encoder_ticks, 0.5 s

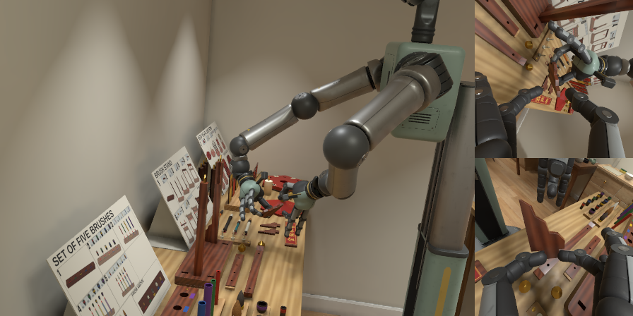R joints 63 6 -111 33 -61 62 61, 468 6 141, -51 69 -51, 63 71 32, 14, tips 0 -19 129, 23 77 146, 0 13 130, -23 80 144. L joints 56 50 -125 125 32 -35 -135, 402 48 207, 57 -57 -58, 36 -47 81, 34, tips 0 27 145, 23 -99 132, 0 -25 147, -23 -99 132. Torso joints 930. Base. Camera 344 1559 743, 14 -96 -25, -98 -17 9
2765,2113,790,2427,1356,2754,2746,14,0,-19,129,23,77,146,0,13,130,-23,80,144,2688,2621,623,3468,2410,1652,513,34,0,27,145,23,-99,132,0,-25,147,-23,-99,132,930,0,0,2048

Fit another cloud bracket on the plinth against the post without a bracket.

2765,2112,787,2424,1357,2756,2746,0,0,-13,126,23,77,146,0,2,125,-23,80,145,2763,2588,644,3481,2225,1556,666,24,0,24,144,23,-102,129,0,-20,146,-23,-103,129,931,0,0,2048
